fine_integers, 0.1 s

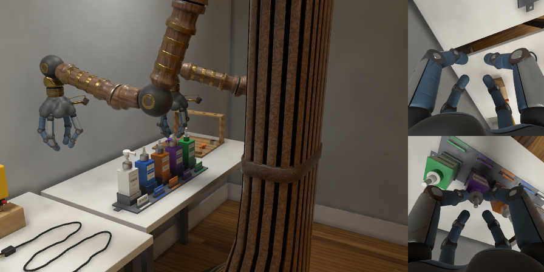R 396 -46 204, 0 1 -100, 28 96 1, 46, tips 0 -33 179, 32 0 179, 0 33 178, -33 0 179. L 614 364 234, 0 -1 -100, -91 -43 0, 50, tips 0 35 178, 34 0 179, 0 -35 179, -35 0 179. Base. Camera -549 1271 698, 49 -82 -30, -86 -52 0
39599,-4621,20432,-4512,-31033,-96,4589,0,-3290,17897,3223,-39,17877,25,3259,17847,-3251,-22,17875,61431,36359,23440,26485,-16819,57,4993,0,3499,17848,3449,4,17861,1,-3455,17869,-3461,5,17858,0,0,0

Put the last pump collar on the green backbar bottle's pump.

39596,-4622,20879,1496,-31388,-57,4604,0,-3301,17898,3259,-30,17891,45,3285,17818,-3266,56,17871,61437,36377,23429,26494,-16826,45,5070,0,3495,17853,3458,4,17839,1,-3470,17843,-3470,5,17836,-5,-5,-1
